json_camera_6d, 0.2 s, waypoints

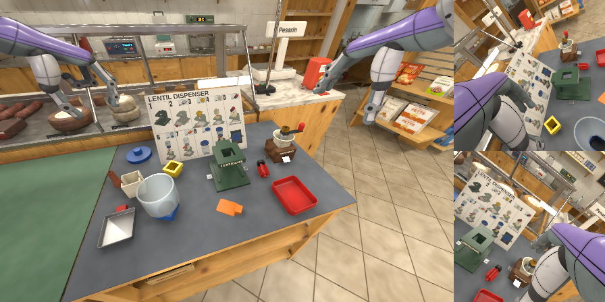R 220 -96 291, -3 69 72, -33 -69 64, 96, tips 15 -12 123, 21 106 124, 4 106 125, -13 107 122. L -265 -92 304, 2 74 67, -55 57 -61, 51, tips 15 -14 124, 24 -78 126, 6 -81 125, -10 -40 66. Base. Head 0 41. Camera 504, 0 -75 -66
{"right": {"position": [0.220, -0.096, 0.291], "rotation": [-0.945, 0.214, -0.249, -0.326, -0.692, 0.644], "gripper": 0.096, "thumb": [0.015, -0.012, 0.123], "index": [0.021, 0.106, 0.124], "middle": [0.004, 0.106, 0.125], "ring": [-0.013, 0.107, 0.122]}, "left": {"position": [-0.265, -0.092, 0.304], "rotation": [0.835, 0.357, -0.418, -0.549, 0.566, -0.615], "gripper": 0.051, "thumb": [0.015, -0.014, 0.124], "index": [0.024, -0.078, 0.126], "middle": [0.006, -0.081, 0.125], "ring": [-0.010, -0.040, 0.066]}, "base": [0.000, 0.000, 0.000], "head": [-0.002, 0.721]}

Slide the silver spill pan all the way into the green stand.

{"right": {"position": [0.220, -0.096, 0.291], "rotation": [-0.945, 0.212, -0.249, -0.325, -0.691, 0.646], "gripper": 0.096, "thumb": [0.015, -0.012, 0.123], "index": [0.021, 0.106, 0.124], "middle": [0.004, 0.106, 0.125], "ring": [-0.013, 0.107, 0.122]}, "left": {"position": [-0.276, -0.067, 0.322], "rotation": [0.683, 0.478, -0.552, -0.730, 0.473, -0.494], "gripper": 0.046, "thumb": [0.015, -0.017, 0.124], "index": [0.024, -0.075, 0.126], "middle": [0.006, -0.076, 0.125], "ring": [-0.010, -0.040, 0.066]}, "base": [0.000, 0.000, 0.000], "head": [-0.002, 0.720]}
